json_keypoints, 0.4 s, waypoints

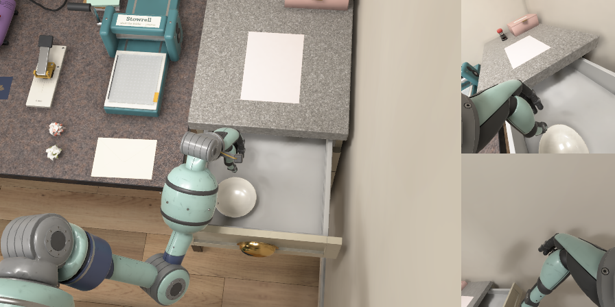R 447 -75 475, 6 86 -51, 100 -8 -1, 96, tips 15 -12 123, 21 106 124, 4 106 125, -13 107 122. L 365 558 110, 17 -20 -96, -12 -98 18, 26, tips 15 -26 125, 24 -67 125, 6 -67 125, -10 -40 66. Camera 501 -22 1455, -10 40 -91, 99 11 -6
{"right": {"points": [439.7, -177.5, 536.8, 389.0, -70.2, 476.0, 504.6, -79.0, 474.9], "thumb": [14.9, -12.0, 123.1], "index": [21.1, 105.6, 124.2], "middle": [3.9, 106.3, 125.3], "ring": [-12.5, 106.7, 121.6]}, "left": {"points": [344.1, 582.6, 225.8, 362.0, 536.0, 114.3, 367.6, 580.8, 105.9], "thumb": [15.2, -26.3, 124.5], "index": [23.5, -67.4, 125.3], "middle": [5.9, -67.1, 125.1], "ring": [-10.1, -40.2, 66.5]}}

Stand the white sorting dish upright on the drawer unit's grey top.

{"right": {"points": [439.6, -177.1, 536.6, 389.0, -69.8, 475.9, 504.6, -78.5, 474.8]}, "left": {"points": [312.8, 601.8, 202.7, 360.3, 540.4, 108.4, 360.5, 583.4, 91.8], "thumb": [15.2, -25.3, 124.5], "index": [23.5, -68.0, 125.5], "middle": [5.8, -67.3, 125.2], "ring": [-9.9, -40.1, 66.6]}}
